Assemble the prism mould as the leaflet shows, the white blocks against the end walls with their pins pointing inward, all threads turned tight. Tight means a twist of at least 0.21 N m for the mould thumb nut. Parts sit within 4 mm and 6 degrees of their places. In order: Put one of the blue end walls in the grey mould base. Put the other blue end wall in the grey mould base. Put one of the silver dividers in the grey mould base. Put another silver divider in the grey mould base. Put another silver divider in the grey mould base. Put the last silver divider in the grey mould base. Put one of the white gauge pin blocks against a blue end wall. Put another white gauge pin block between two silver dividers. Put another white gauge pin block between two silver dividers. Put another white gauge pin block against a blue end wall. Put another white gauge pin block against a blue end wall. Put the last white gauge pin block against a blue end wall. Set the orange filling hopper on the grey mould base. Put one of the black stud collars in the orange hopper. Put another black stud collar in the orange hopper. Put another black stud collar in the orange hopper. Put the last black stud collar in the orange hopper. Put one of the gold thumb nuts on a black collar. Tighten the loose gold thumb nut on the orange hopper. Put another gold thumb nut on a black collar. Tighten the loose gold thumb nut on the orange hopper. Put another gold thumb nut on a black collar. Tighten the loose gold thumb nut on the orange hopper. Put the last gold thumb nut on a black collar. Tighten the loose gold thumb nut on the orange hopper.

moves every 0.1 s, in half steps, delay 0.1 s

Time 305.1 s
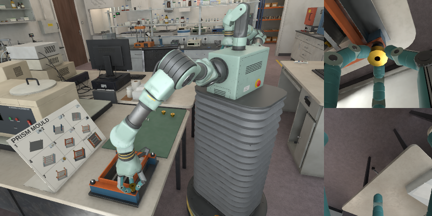C526 R610579599500600500401500512142t500418647i571541647m429541647e669550621 L464648386501600500595499468022t500519646i516489646m483493645e511537392

L502496501502640501500m527512483
L502496501500644500500t500477488i474519481m529513481e518516487
L503496499500646500500t500478488i475518482m528512482
L504496500499646502500t500476486i472520479m530513479
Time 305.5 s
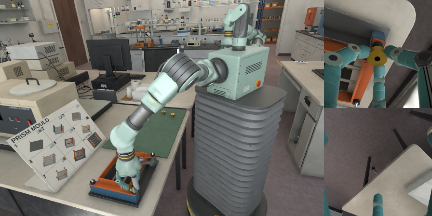C526 R610579599500600500401500512142t500418647i571541647m429541647e669550621 L464648386500600500543500410022t500519646i516489646m483493645e514539390

L504496500500646500500t500473484i469522475m533515475
L504496500500646500500t500471482i467523471m536517471e511512492
L504496500500646500500
L505494498499646502500i467524471m536516472
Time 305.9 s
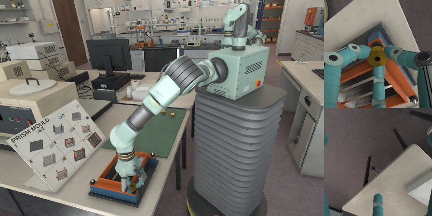C526 R610579599500600500401500512142t500418647i571541647m429541647e669550621 L464648386500600500458500409021t500518646i516489646m484493645e515541388

L505494498499646502500
L505494498499646502500e507506495
L504494497500646500500
L505494496500646500500
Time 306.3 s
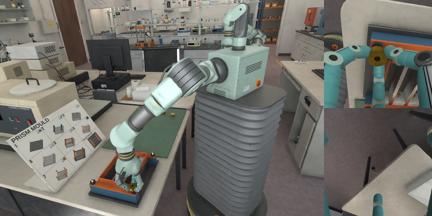C526 R610579599500600500401500512142t500418647i571541647m429541647e669550621 L464648386500600500403500475021t500518645i516489646m484493645e517543387

L505496496500646500500e506506496
L505496496499646502500m537515471
L503494495499646502500
L503494495499648502500e506504496
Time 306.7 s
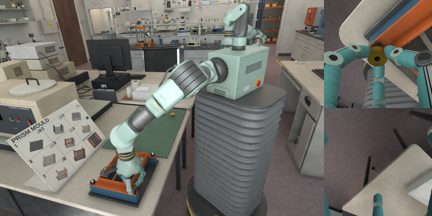C526 R610579599500600500401500512142t500418647i571541647m429541647e669550621 L464648387500600500419500558021t500518646i516489646m484493645e518544387

L501494494500648500500
L500496496500646500500
L500496496499646502500e501506498
L500494496499642502500
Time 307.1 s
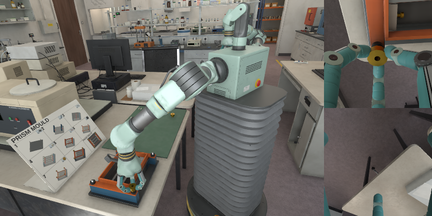C526 R610579599500600500401500512142t500418647i571541647m429541647e669550621 L464648386501600500494500600021t500518646i517490646m484492645e518545386

L500494496499626502500
L499494497499602502500i467524471m536514472
L499496497500564500500
hold
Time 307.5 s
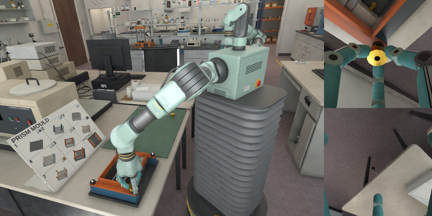C526 R610579599500600500401500512142t500418647i571541647m429541647e669550621 L464648386500600500565500576021t500518646i517490646m485492645e519545386

hold
hold
L498494499499500502500
hold
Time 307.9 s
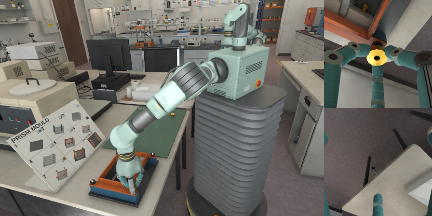C526 R610579599500600500401500512142t500418647i571541647m429541647e669550621 L464648386501600500575499566021t500518646i519491646m486491645e518545386

hold
Lt500477487i472518480m527513481
L498492499t500492497i489507495m510505495
L498492499499496502500t500501500i501500500m499500500
L498492499500488500500t500502500i502499500m499499500e503500499
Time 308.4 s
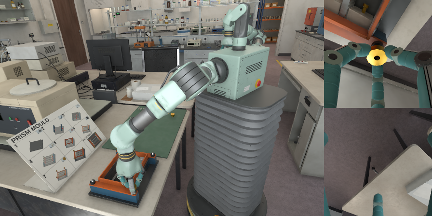C526 R610579599500600500401500512142t500418647i571541647m429541647e669550621 L464648386500600500575500566022t500519646i519491646m485491645e519545386

L500492500500460500500t500502500i502499500m498498500e503500499
L500494500500428500500t500502499i503498499m498498499e503500499
L502494501500394500500i502499500
L503496499500372500500t500501499
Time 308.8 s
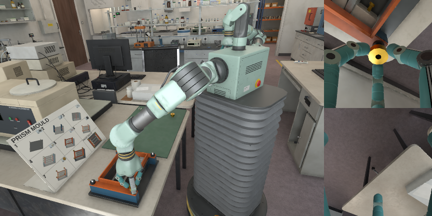C526 R610579599500600500401500512142t500418647i571541647m429541647e669550621 L464648386500600500561500580029t500523647i521490646m483489646e519545386

L503496499500360500500i500499500m498498500e499496502
L503498499500354500500m498499501
L503498499500354500500
L503498499500354500500t500501501m498499501e499496502
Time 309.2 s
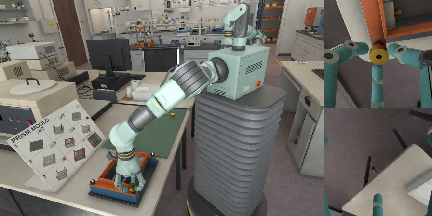C526 R610579599500600500401500512142t500418647i571541647m429541647e669550621 L464647386500600500485500599032t500524646i522489646m481488645e518544386

L502498501500354500500i501499501m498499501
L502498501500352500500t500502501m498499501
L504498502500352500500e496494503
L504498502500354500500i500499500m498500500
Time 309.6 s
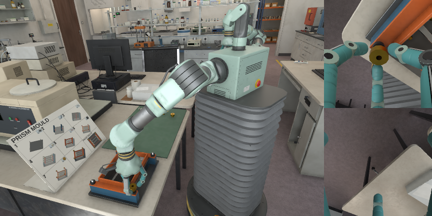C526 R610579599500600500401500512142t500418647i571541647m429541647e669550621 L464647386500600500414500551035t500525646i523488647m479487646e518543387

L503498499500354500500e497498501
L503498499500354500500m499500500
L501498498500354500500
L502498501500354500500e493494505
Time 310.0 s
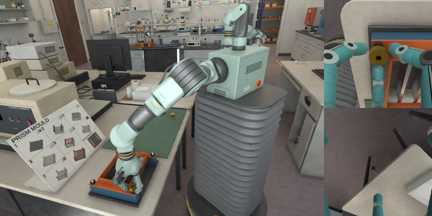C526 R610579599500600500401500512142t500418647i571541647m429541647e669550621 L464648386500600500406500466036t500526647i523487647m477487646e517542387

L502498501500352500500
L502498501500352500500
L501498498500354500500e490492506
L500498500500354500500
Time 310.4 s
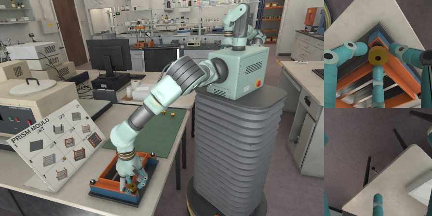C526 R610579599500600500401500512142t500418647i571541647m429541647e669550621 L464648386500600500467500406037t500526647i523487647m477487647e516541388

L501500498500354500500
L503500499500352500500e486490509
L503500499500354500500
L503500499500356500500
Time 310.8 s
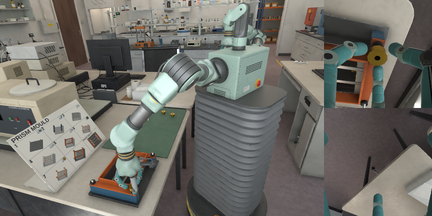C526 R610579599500600500401500512142t500418647i571541647m429541647e669550621 L464648386500600500552500415037t500526647i523487647m477487647e513539390

L503500499500374500500
L501500498502398501500e489494508
L500498500502438501500
L503498499500470500500
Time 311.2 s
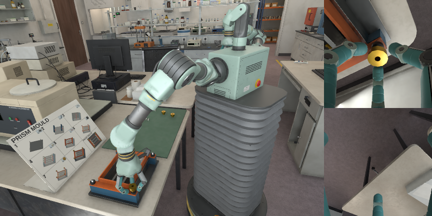C526 R610579599500600500401500512142t500418647i571541647m429541647e669550621 L464649386500600500597500476037t500526647i523487647m477487647e510537392

hold
hold
hold
hold
hold
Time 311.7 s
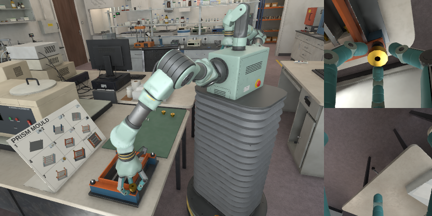C526 R610579599500600500401500512142t500418647i571541647m429541647e669550621 L464649386500600500599500489036t500526647i523487646m477487647e510537392

L504498502
Li501499500
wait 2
L503498499500496500500t500496500i497501501m504502500
L503498499500494500500t500495500i492504501
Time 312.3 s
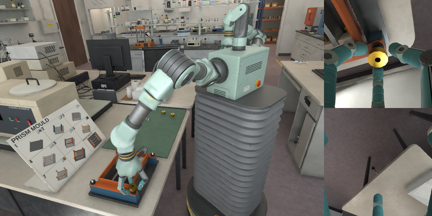C526 R610579599500600500401500512142t500418647i571541647m429541647e669550621 L464649386500600500599500489036t500526647i523487646m477487647e510537392

L502498501500498500500t500495500i494503500m504502500
L502496501502504501500t500495500i495503500m504503500
L503496499502510501500t500495500i499501499m504503500
L503496499500518500500t500494498i492504497m507504497
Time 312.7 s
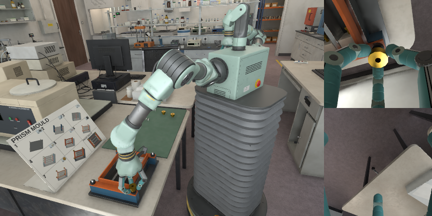C526 R610579599500600500401500512142t500418647i571541647m429541647e669550621 L464649387500600500599500489026t500521647i518490647m481489647e510537392

L503498499499542502500t500483491i478513486m521512487
L500498500499572502500t500474484i467519475m532518476e509510491
L502496501500606500500t500476486i470518478m530516479
L502496501500628500500i471519478m531514479
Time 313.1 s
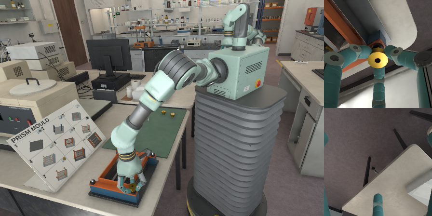C526 R610579599500600500401500512142t500418647i571541647m429541647e669550621 L464649386500600500592500461022t500518646i515490646m482492646e511537392

L502496501500640500500t500476486i470520477m533513478e515516488
L502496501500644500500
L502496501500646500500i470521476m533513477
L502496501500648500500
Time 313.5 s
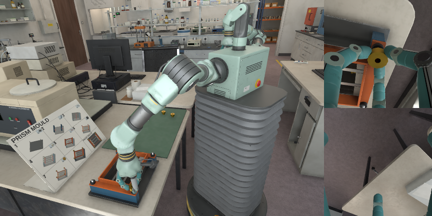C526 R610579599500600500401500512142t500418647i571541647m429541647e669550621 L464649386500600500533500406021t500518646i515490646m482492646e513540389

L504496502502648501500e514510491
L504496502502646501500
L504496502502646501500
L504494502499646502500t500475485m534513477e513508493
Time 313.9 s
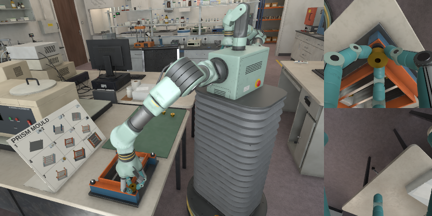C526 R610579599500600500401500512142t500418647i571541647m429541647e669550621 L464649386500600500448500415021t500518646i516490646m482492646e515542388

L505496503499646502500
L505496503500646500500
L505496503500646500500
L506496501500646500500e507508495
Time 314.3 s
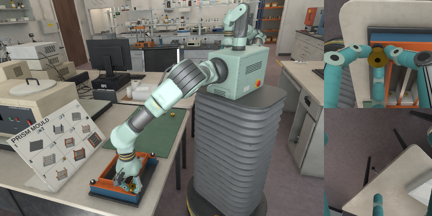C526 R610579599500600500401500512142t500418647i571541647m429541647e669550621 L464649386500600500401500486021t500519646i516491646m483492646e517543387

L506494501500646500500m533512477
L504496500500646500500
L505496498500646500500e506506496
L505496498500646500500
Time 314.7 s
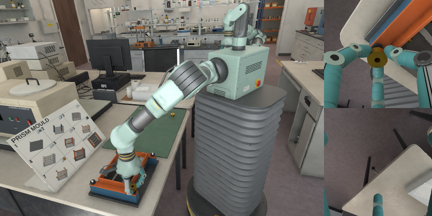C526 R610579599500600500401500512142t500418647i571541647m429541647e670550621 L464649386500600500426500567021t500518646i517491646m483491645e517544387

L505496498500646500500
L504494497500646500500e504504497
L504496497500646500500t500475485i467520475m533513477
L503496499500642500500
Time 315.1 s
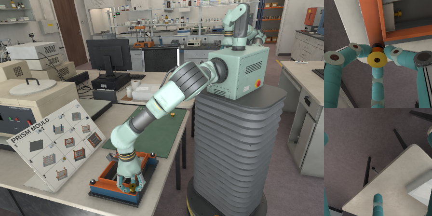C526 R610579599500600500401500512142t500418647i571541647m429541647e669550621 L464649387500600500505500600021t500518646i517491646m484490645e518545386

L503496499500626500500
L501496498500602500500e501506498
L501496498500564500500
hold
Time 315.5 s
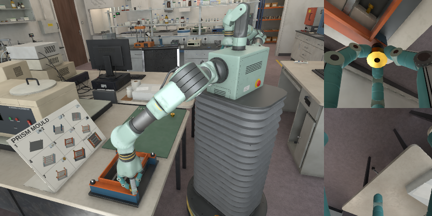C526 R610579599500600500401500512142t500418647i571541647m429541647e669550621 L464649386500600500569500572021t500518646i517491646m484490645e518545386

hold
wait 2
L501494498t500487494i482511490m518507491
L501492498t500499500i499500500m501500500
L501492498500496500500t500501500i501499500m499499500
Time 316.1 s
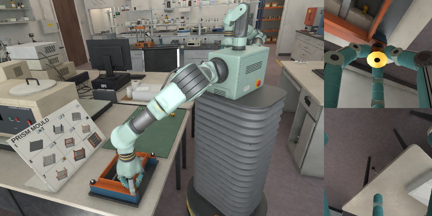C526 R610579599500600500401500512142t500418647i571541647m429541647e669550621 L464649386500600500575500566022t500518646i517491646m484490646e519546386

L502492501500488500500t500502500i502499500m498499500
L503494499500462500500t500503499i502499499m498498499
L503494499500430500500t500504499i504497499m496497499
L503494499500396500500t500505500m496498500e499496502
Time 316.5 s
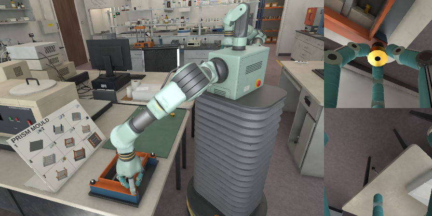C526 R610579599500600500401500512142t500418647i571541647m429541647e669550621 L464648386500600500569500572028t500522646i520490647m481489646e519545386

L502494501500372500500t500503500m497499501
L502496501500360500500e500500500
L503496499500354500500
L503498499500354500500
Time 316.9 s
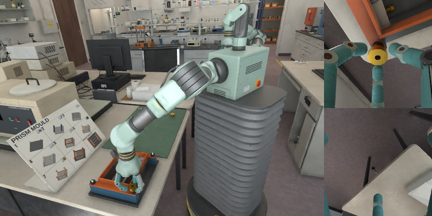C526 R610579599500600500401500512142t500418647i571541647m429541647e669550621 L464648386500600500507500600036t500526646i523487646m478487646e519544386

L503498499500354500500e496496503
L504498502500354500500
L504498502500354500500
L503496499500352500500e496494503
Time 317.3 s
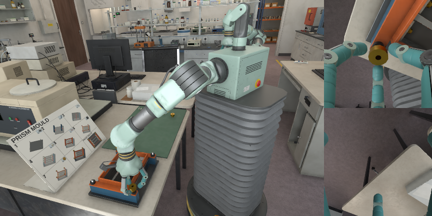C526 R610579599500600500401500512142t500418647i571541647m429541647e669550621 L464648386500600500427500569036t500526646i523487646m477487646e518544387

L502498501500354500500
L503498499500352500500
L502498501500354500500e494496504
L503496499500354500500
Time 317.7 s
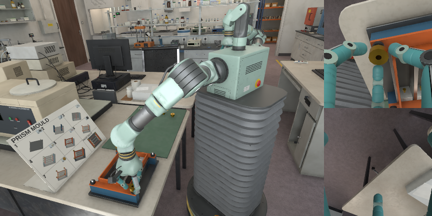C526 R610579599500600500401500512142t500418647i571541647m429541647e669550621 L464648386500600500401500487036t500526646i523487646m477487646e517543387

L500496500500354500500
L503496499500352500500e493492505
L500498500500352500500
L503498499500354500500
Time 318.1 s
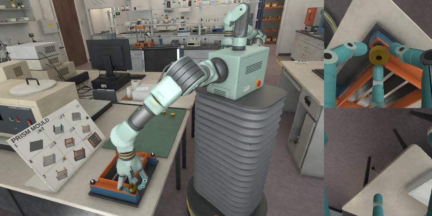C526 R610579599500600500401500512142t500418647i571541647m429541647e669550621 L464648386500600500447500415036t500526646i523487646m477487646e516541388

L501498498500354500500e490492506
L501498498500354500500
L502498501500352500500
L503500499500354500500e486488511
